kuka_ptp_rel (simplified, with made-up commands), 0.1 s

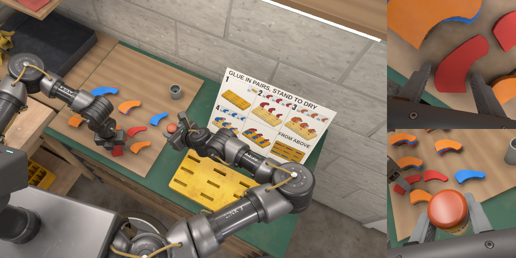R joints 96 53 -115 124 -20 -9 -94, 499 -147 158, 33 69 -64, 90 -43 0, 39. L joints 91 8 -113 110 -68 -7 28, 418 72 26, 0 0 -100, 31 -95 0, 59. Torso joints 775. Base. Camera 75 -356 1116, 43 12 -90, 29 -96 1

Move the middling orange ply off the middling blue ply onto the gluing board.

R: GRIP(28.9)
L: PTP_REL {A1 1.53, A2 0.41, A3 1.01, A4 1.28, A5 -0.76, A6 1.45, A7 0.40}
